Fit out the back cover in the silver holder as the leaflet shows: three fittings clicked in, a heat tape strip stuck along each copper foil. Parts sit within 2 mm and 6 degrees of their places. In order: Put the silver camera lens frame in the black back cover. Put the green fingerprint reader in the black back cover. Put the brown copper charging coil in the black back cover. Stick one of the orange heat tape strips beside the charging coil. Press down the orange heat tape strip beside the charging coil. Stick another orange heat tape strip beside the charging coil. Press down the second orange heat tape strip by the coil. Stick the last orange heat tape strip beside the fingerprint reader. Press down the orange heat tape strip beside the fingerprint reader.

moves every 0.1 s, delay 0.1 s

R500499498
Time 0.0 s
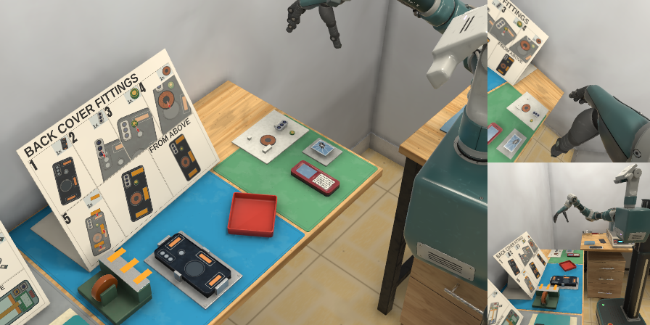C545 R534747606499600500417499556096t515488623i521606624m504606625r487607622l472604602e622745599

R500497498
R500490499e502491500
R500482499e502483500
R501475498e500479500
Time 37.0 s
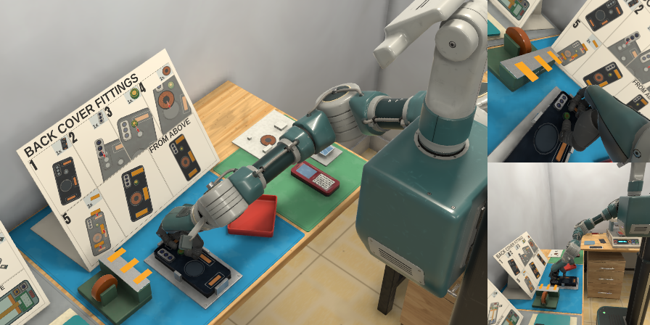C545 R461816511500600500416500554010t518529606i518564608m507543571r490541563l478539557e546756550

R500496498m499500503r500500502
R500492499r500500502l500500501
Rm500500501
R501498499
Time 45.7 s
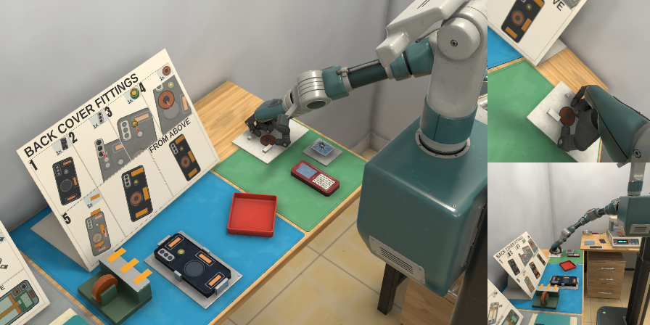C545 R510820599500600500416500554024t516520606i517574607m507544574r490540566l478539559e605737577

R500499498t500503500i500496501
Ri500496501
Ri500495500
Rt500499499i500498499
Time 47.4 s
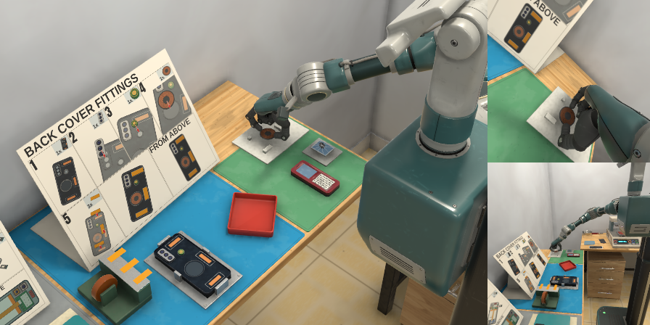C545 R508812595500600500416500554021t517522607i517570608m507544565r490541558l478541553e606735577

R480494451e482506500
R479498449e478510499
R479499447
R480500447
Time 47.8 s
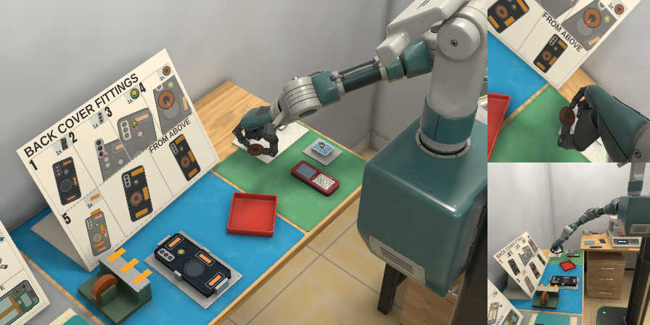C545 R499809574499600500416499554021t517522607i517570608m507545564r490541558l478541552e597738577

R480500447500500499500
R480500448e466514492
R479500448e464513490
R479500448e463514488
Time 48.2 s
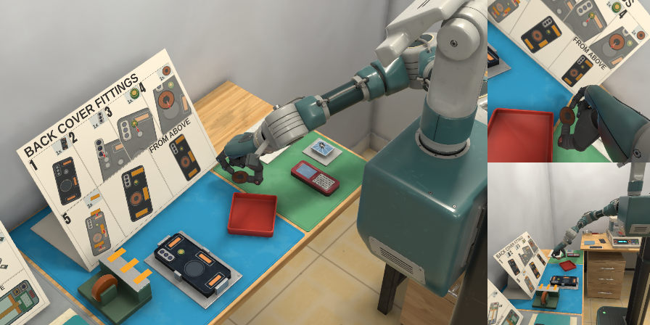C545 R490809552500600500416500554021t517522607i517570608m507545564r490541558l478541552e583745573

R479499448e462514485
R480499448e462514482
R480500448e461514478
R480501448e461513475
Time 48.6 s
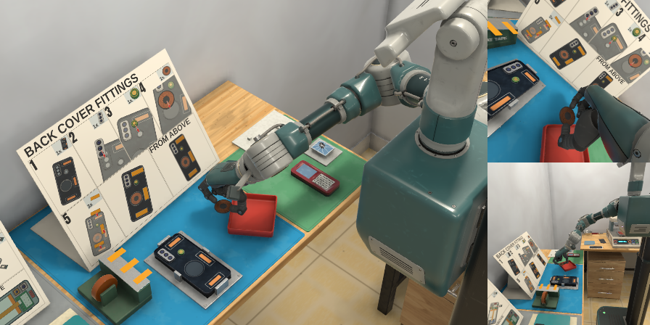C545 R481809530500600500416500554021t517522607i517570608m507545564r490541558l478541552e566751565

R479499448e461511473
R480500450e463511471
R481502452e467511469
R485507462e476509473
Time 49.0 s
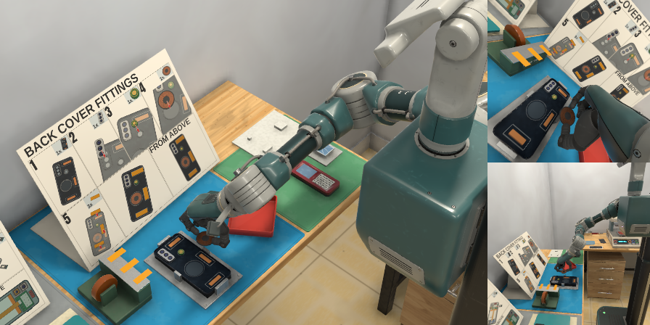C545 R472809508500600500416500554021t517522607i517570608m507545564r490541558l478541552e550756552

R491512476
R496511489
R499506496
hold
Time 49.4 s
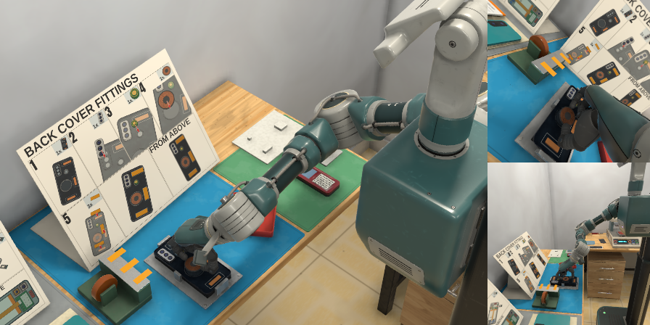C545 R468814499500600500416500554021t517522607i517570608m507545564r490541558l478541552e546759547

hold
hold
hold
R501502500
R501505500
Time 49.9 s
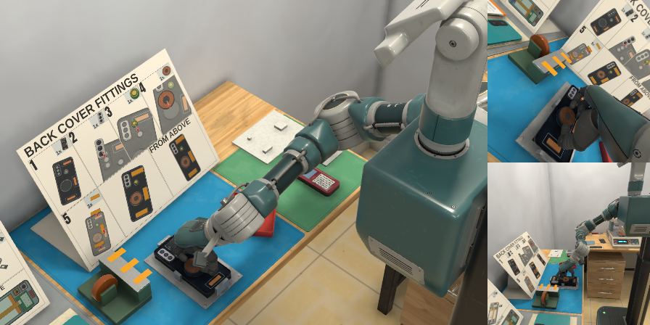C545 R468814499500600500416500554021t517522607i517570608m507545564r490541558l478541552e546759547

R501506500
R501505499
R500503499
R500501499
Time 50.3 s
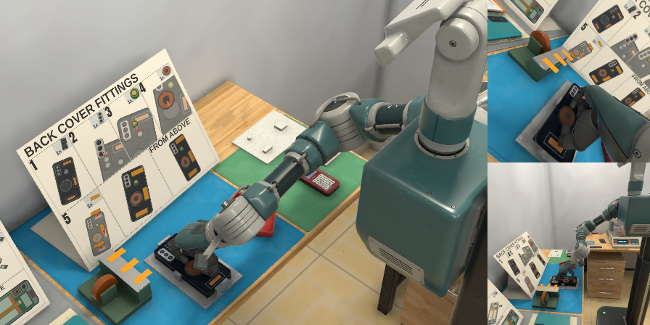C545 R469816499500600500416500554021t517522607i517570608m507545564r490541558l478541552e547760546

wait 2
Rt500502499i500497499
Rt500501500i500499500
Rt500499500i500501500
Rt500498500i500502500
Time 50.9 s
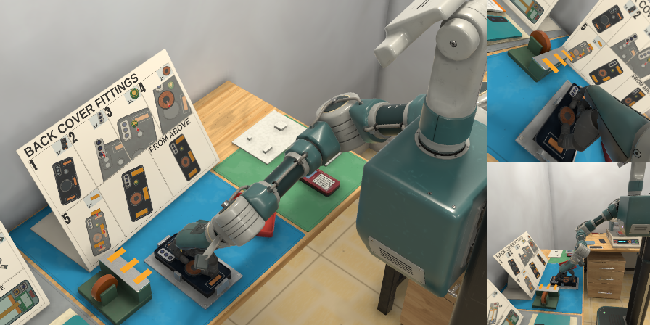C545 R469816499500600500416500554021t517522607i517570608m507545564r490541558l478541552e547760546

Rt500497500i500503500
Rt499496500i499504500
Rt497495500i499506500m500499504r500500502l500500502
Rt499496500m500499506r500498503l500500503
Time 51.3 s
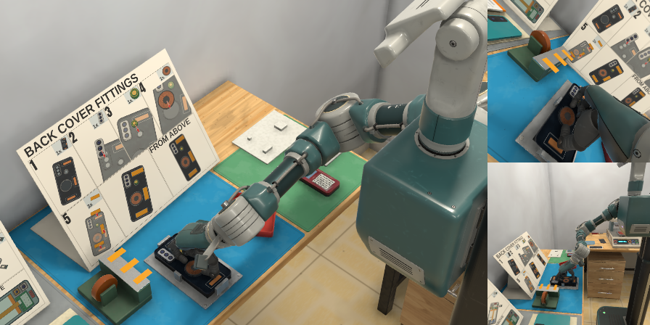C545 R469816499500600500416500554026t516518607i517574608m507545565r490541558l478541552e547760546

Rt500499500m500500506r500499506l501498505
Ri500501500m500500505l500499503
R500498499m500500504
R500495499t500501500r500500502l500500502
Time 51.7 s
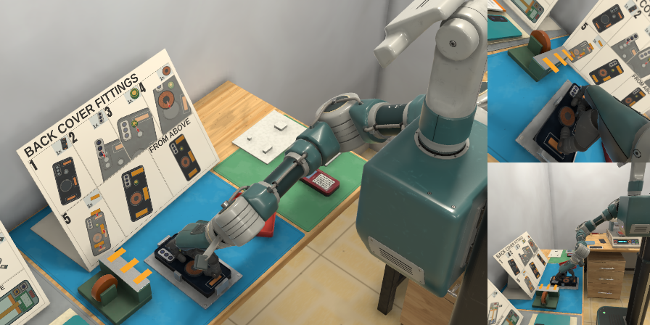C545 R469816499500600500416500554030t516516607i516577607m507544572r490540564l478540557e547760546

R500494499r500500502
hold
Rl500499501
hold
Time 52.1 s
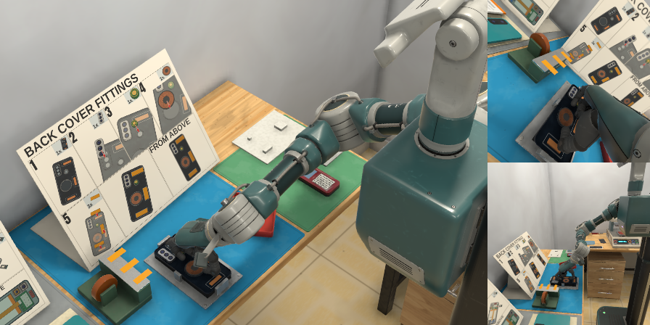C545 R469815499500600500416500554029t516517607i516577607m507544574r490540566l479539559e547759547

hold
Rl501500500
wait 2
Rt501506499i500495500
Rt502512499i501489500
Rt502512499i502488500
Rt501508500i501489500
